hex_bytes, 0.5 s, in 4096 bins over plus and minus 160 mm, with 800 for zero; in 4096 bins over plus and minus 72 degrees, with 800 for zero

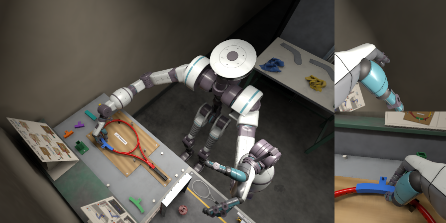R -425 1547 741, 29 89 -36, -78 0 -62, 4, tips 21 41 152, 24 77 155, 9 56 79. L 169 691 180, -99 -15 -3, 2 -31 95, 119, tips 21 14 152, 30 -130 154, 6 -130 154. Base. Camera 1596, 4 83 56, 100 -5 0

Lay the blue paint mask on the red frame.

7ED7FE82D800800800FFF8067BB8177FB84A812800800800800800800800800800000800800800800800800800800800800800800
